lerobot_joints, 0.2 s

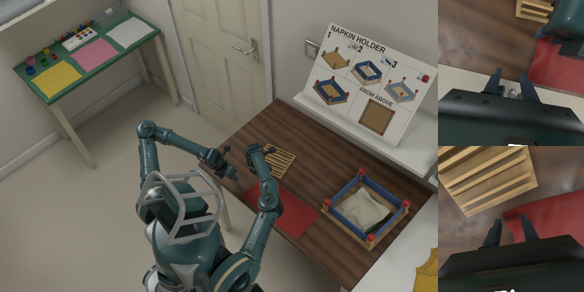R joints 91 -18 -103 43 -86 82 59, 522 123 790, 8 -5 -100, 4 -100 5, 40. L joints 116 58 -120 130 -99 64 -101, 406 198 838, 29 -10 -95, 9 -99 14, 40. Torso joints 264. Base. Camera -168 -658 2369, 33 53 -78, 73 -67 -14
{"right_j1.pos": 90.6, "right_j2.pos": -18.2, "right_j3.pos": -102.9, "right_j4.pos": 42.6, "right_j5.pos": -85.6, "right_j6.pos": 81.8, "right_j7.pos": 58.7, "right_grip.pos": 36, "left_j1.pos": 116.1, "left_j2.pos": 57.7, "left_j3.pos": -120.2, "left_j4.pos": 129.9, "left_j5.pos": -99.3, "left_j6.pos": 64.0, "left_j7.pos": -100.6, "left_grip.pos": 36, "t1.pos": 263.7, "forward.pos": 0.0, "left.pos": 0.0, "turn_left.pos": 0.0}

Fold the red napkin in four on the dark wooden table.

{"right_j1.pos": 90.6, "right_j2.pos": -18.2, "right_j3.pos": -102.9, "right_j4.pos": 42.6, "right_j5.pos": -85.6, "right_j6.pos": 81.8, "right_j7.pos": 58.7, "right_grip.pos": 36, "left_j1.pos": 113.9, "left_j2.pos": 52.5, "left_j3.pos": -120.1, "left_j4.pos": 130.9, "left_j5.pos": -105.1, "left_j6.pos": 63.4, "left_j7.pos": -96.9, "left_grip.pos": 36, "t1.pos": 263.7, "forward.pos": 0.0, "left.pos": 0.0, "turn_left.pos": 0.0}
